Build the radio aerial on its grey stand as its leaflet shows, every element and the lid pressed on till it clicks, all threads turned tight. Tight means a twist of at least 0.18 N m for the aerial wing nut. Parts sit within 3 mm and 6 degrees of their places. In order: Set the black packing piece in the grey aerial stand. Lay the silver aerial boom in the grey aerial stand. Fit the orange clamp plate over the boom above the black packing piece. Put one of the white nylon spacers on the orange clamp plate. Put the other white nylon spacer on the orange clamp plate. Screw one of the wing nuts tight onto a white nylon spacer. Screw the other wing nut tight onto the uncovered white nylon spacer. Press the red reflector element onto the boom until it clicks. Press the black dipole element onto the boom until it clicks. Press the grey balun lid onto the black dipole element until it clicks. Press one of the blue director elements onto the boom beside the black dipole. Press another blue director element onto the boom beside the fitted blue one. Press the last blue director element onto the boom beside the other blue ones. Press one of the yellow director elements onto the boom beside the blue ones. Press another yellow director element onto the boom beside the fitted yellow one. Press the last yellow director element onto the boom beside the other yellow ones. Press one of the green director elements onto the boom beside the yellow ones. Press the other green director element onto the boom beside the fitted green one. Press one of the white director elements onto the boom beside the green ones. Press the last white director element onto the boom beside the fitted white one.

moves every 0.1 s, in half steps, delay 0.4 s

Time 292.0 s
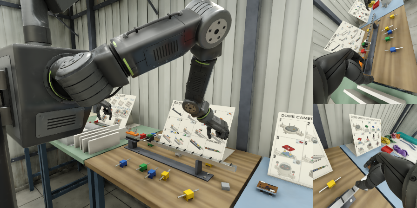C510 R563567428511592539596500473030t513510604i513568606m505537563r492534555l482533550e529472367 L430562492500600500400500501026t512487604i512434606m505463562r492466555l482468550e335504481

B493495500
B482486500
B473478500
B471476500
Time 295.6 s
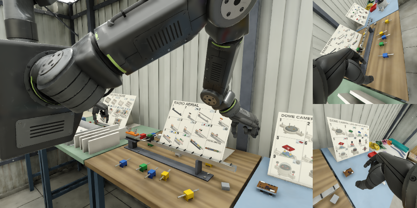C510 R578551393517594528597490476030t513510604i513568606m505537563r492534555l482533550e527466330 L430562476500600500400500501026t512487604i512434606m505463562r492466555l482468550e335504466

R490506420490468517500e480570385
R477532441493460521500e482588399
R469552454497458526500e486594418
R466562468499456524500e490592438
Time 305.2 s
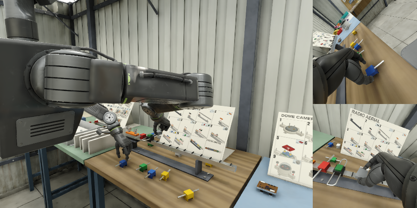C510 R500574475475592531576499565015t513519604i512555605m505538553r492535547l482535543e524514379 L459603458500600500421500562027t512488604i512433606m505463562r492466555l482468550e378522480

R493518511
hold
hold
hold
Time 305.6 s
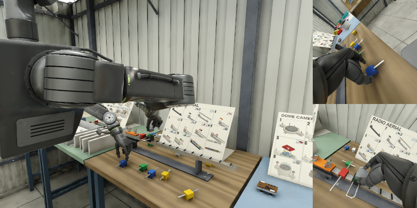C510 R492576487471592527566499575015t513519604i512555605m505538553r492535547l482535543e516516389 L459603458500600500421500562027t512488604i512433606m505463562r492466555l482468550e378522480

hold
hold
hold
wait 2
R503498494
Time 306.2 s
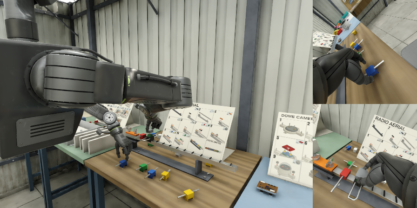C510 R492577488470592527565499576015t513519604i512555605m505538553r492535547l482535543e515517389 L459603458500600500421500562027t512488604i512433606m505463562r492466555l482468550e378522480

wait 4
R500506496502500502500
R501512494
R503516494
R500516496
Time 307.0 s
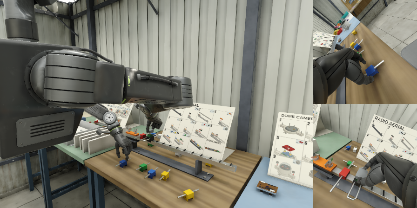C510 R492577488470592527565499576015t513519604i512555605m505538553r492535547l482535543e516517389 L459603458500600500421500562027t512488604i512433606m505463562r492466555l482468550e378522480

R500514496
R500512498
R500506496t501520494r499501500
hold
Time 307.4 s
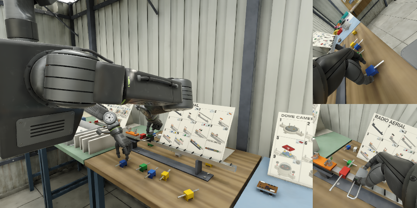C510 R493580487469591528565499576015t513519604i512555605m505538553r492535547l482535543e516519388 L459603458500600500421500562027t512488604i512433606m505463562r492466555l482468550e378522480

hold
hold
R497504494t503530488i506471487m500500501
R493510491t505543477i509459474
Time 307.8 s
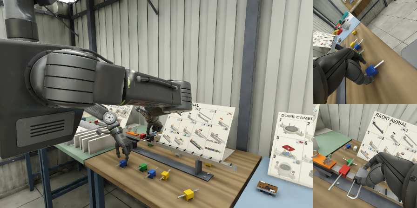C510 R493581487469591528565499576015t512520604i512556605m505538553r491536547l482535543e515520388 L459603458500600500421500562027t512488604i512433606m505463562r492466555l482468550e378522480

R493516491t506544474i510458471
R495518493t506544474i510456470m500500499e494506503
R497518496t506542476
R496522500t505539477i510452469
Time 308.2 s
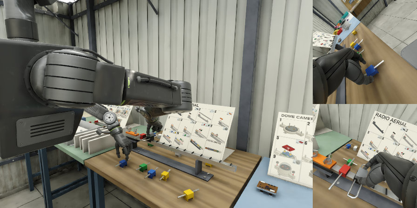C510 R492582487469591528565499576013t512521604i512556605m505538553r491536547l482535543e515521388 L459603458500600500421500562027t512488604i512433606m505463562r492466555l482468550e378522480

R498526502t505537478 L502500500
R498528502t506538477i510451471
R498526502498500502500
R498524502
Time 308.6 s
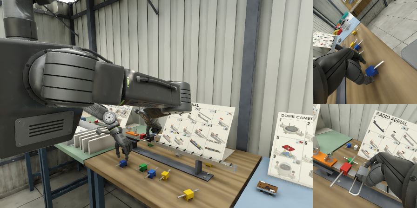C510 R491583486470591528565498576010t513527603i513561605m505538553r491536547l482535543e515521389 L459603458501600500421500562027t512488604i512433606m505463562r492466555l482468550e379522480

R500516502
R500508500
R502502500
R502496498
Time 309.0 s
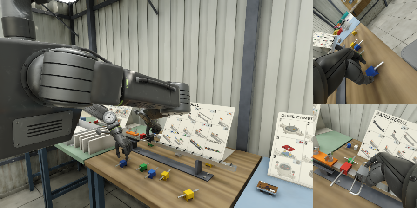C510 R491584486469591529565498576010t513527602i513562604m505538553r491536547l482535543e514522389 L459603457500600500421500562027t512488604i512433606m505463562r492466555l482468550e379522480

R502494498
R502492498
R502492498
hold
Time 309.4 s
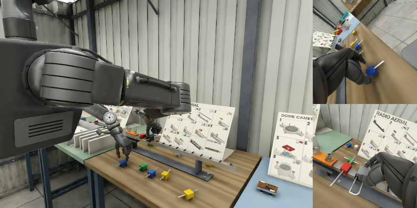C510 R491583486469591528565499576010t513527603i513561605m505538553r491536547l482535543e515521388 L459603458500600500421500562027t512488604i512433606m505463562r492466555l482468550e379522480

hold
R504494499t503522491i504472491 L502510496t500495500i500505500
R506496501t501500500i500499500 L502520496
Rt500499500i500501500 L502526496t500495500i500506500
R502494498t500500499i500503500 L502522496t500496500i500506500
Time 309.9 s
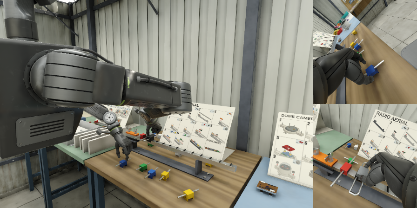C510 R491583486469591527565499576011t512527603i512561605m505538553r491536547l482535543e515521388 L459603458500600500421500562027t512488604i512433606m505463562r492466555l482468550e378522480

R502482498t500501499i500504500 L500514496t500496500i500506500
R500468498t500500499i500504500 L500506496t500496500i500507500
R500458498t500499499e506472503 Lt500496500i500507500
R499460496t500497500i501500500m500500502r500499501l500500501 Lt500496500i500507500
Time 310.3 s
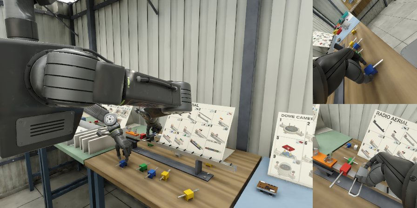C510 R492583487469591527565500576015t512522604i512561605m505538553r491536547l482535543e515521388 L459606458500600500422500562020t512483604i512438606m505463562r492466555l482468550e380524479

R499470496t500494501m500499505r500500503l500499503 Lt500499500i500503499
Rt500494501m500498506r500498505l500499502 Lt501492498i502509497m500500499r500500499l500499499
Rt500496501m500499506r500499503l501498504 Lt501485496i502514495m500500497r500500497l501500498
Rm500500505r501498503l500500503 Lt502481494i503517493
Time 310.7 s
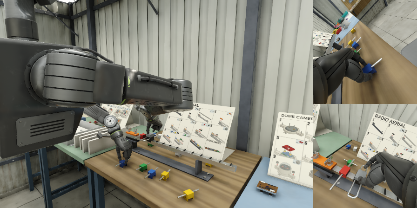C510 R492578487469591528565499576018t512521603i512565605m505538553r491536547l482535543e516517388 L460608458500600500421501562013t513480605i512445606m505463562r492466555l482468550e380525479

Rr500499503 Li503517494m500500497l501500498
Rt501499501l500500501 Lt502481494i503518493m500500497r500500498l501500498
Rm500500501r500500503l501499502 Li503518494r500500498
Rl500500501 L500498496m500500497r500500498l500500498
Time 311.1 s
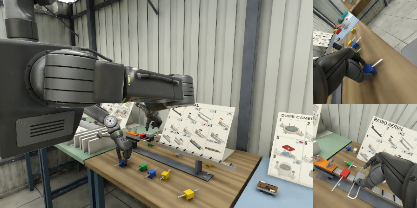C510 R492575487469591527565499576022t512516604i513564605m505536559r491534552l482533547e517516388 L459608458500600500421500562011t513479604i513447605m505463561r492466554l482467549e380525479

Rl500500501
Rl500500501 Lm500500498r500500498l500500498
L500498496i502519493m500500498r500500498
hold
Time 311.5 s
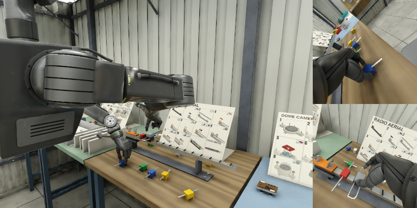C510 R492575487469591527565499576024t513514605i513564605m505536562r492533555l482533549e517516388 L459608458500600500421500562010t513478604i513447605m505463558r492466551l483467547e380525479

Lt502482495m500500498r500499498l500499499
hold
R501498492500496498500t500498500i500502501
R502498484498488498500
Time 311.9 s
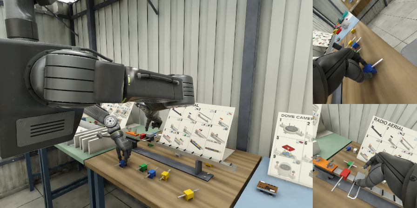C510 R492575487469591527565499576024t513514605i513564605m505536562r492533556l482533550e517516388 L460608458500600500421500562010t513478604i513447606m505463555r492467549l482467545e380525479

R501498472497476496500i500502500
R503498462495464493500
R502498450495454491500
R503498440494444487500e530466467
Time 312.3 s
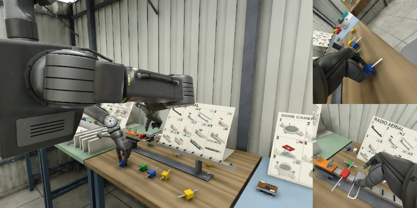C510 R492575486469591527564499577025t513514605i513566605m505536562r492533556l482533550e517515387 L460608458500600500421500562010t513478604i513447606m505463553r492466548l482466544e380525479

R504498434494438485500e531462464
R503498430496434485500e529464463
R503498428496434485500e527468461
R501498428498432484500
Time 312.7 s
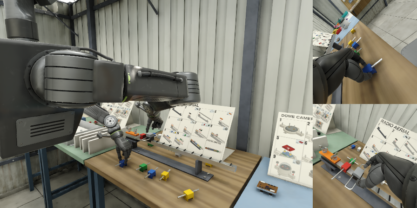C510 R493575480468593517546499589027t513513605i513567605m505536562r492533556l482533550e522512382 L460608458500600500421501562010t513478604i513447606m505463553r492466548l482466544e380525479

R501502428500432484500
R499510425502432484500
R501522426502432484500 L500486498
R499536425504432484500 L502466496
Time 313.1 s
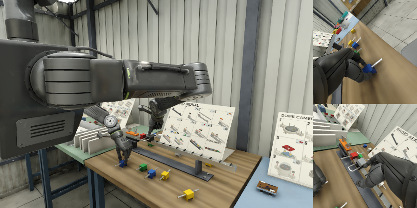C510 R493575468473596504509499600027t513513605i513567605m505536562r492533556l482533550e527506376 L460608458500600500421500562010t513478604i513447606m505463553r492466548l482466544e380525479

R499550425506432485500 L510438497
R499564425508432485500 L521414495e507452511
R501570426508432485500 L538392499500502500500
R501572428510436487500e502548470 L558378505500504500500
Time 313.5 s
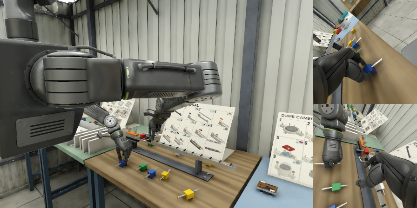C510 R494578455484599496469499595027t513513605i513567605m505536562r492533556l482533550e531510368 L460607458500600500421500562010t513478604i513447606m505463553r492466548l482466544e380524479

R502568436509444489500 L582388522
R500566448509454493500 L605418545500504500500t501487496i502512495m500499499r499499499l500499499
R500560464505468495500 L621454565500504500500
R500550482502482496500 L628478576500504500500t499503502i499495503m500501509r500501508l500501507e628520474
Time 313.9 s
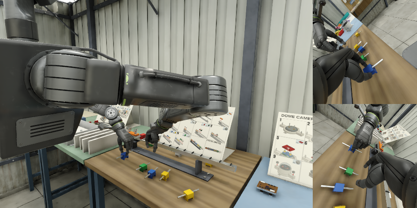C510 R494589443495600496434500575027t513513605i513567605m505536562r492533556l482533550e532520361 L464592458501600500422500562011t513478604i513447606m505463553r492466548l482466544e381515481

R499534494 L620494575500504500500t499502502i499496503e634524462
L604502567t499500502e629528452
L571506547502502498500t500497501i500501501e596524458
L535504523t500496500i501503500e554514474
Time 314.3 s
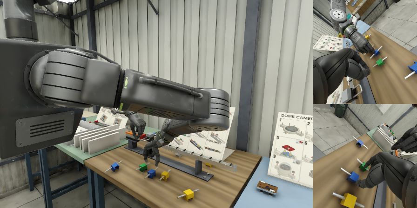C510 R495600435500600500417500556027t513513605i513567605m505536562r492533556l482533550e531526358 L482578466500600500423500564000t514467602i515459602m505462553r491465547l482465543e398514479

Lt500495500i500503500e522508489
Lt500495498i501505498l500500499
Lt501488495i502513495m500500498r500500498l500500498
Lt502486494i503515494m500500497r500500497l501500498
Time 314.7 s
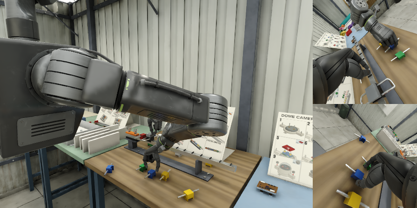C510 R495603434500600500416500555027t513513605i513567605m505536562r492533556l482533550e531527359 L499578477500600499425500566000t513467604i514455606m505464562r492467556l482467550e415518473

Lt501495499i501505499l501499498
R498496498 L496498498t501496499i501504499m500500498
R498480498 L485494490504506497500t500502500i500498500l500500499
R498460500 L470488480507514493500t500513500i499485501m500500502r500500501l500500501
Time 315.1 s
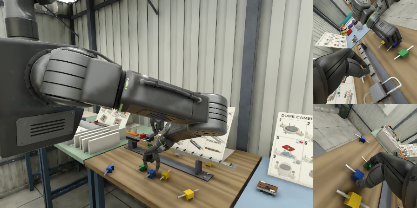C510 R495603434500600500416500555027t513513605i513567605m505536562r492533556l482533550e531527359 L500579477500600500425500566000t512465604i514457605m505464561r492467555l482467549e415518473

R498432500 L449480469514526486500t500522500i498476500m500500504r500500502
R496408500 L433474459517534480500t501521500i499477499
R496386500e517440492 L414472449521542474500t500514500i499485499l500500501e395486531
R498376500e515434492 L401474441522548468500t500506500r500500501e384488528
